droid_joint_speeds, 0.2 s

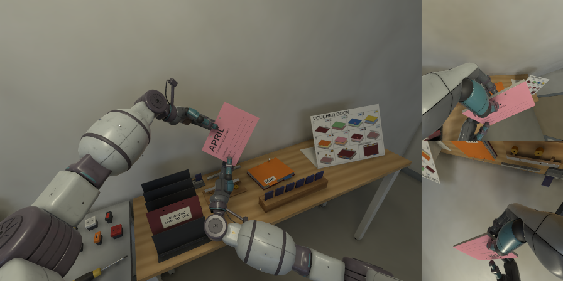R joints 38 23 -43 97 -79 -76 -80, 728 -243 312, 32 -42 85, 81 -35 -48, 3, tips 22 43 154, 36 65 156, 10 68 154. L joints 99 12 -73 62 108 -61 56, 809 -228 439, -52 -71 -47, -83 30 47, 16, tips 22 -40 153, 33 -76 155, 9 -76 154. Torso joints 534. Base. Camera 187 51 822, 77 -32 -55, -45 -89 -10

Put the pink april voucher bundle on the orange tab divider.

[-0.06, 0.04, 0.03, 0.04, 0.01, -0.01, 0.01, 1.00, 0.000, 0.000, 0.000, 0.000, 0.000, 0.000, 0.000, 0.000, 0.000, 0.03, 0.03, 0.04, -0.07, 0.01, -0.09, -0.09, 0.69, 0.000, 0.030, 0.003, 0.000, -0.020, -0.001, -0.002, -0.057, 0.001, 0.000, 0.000, 0.000, 0.00]
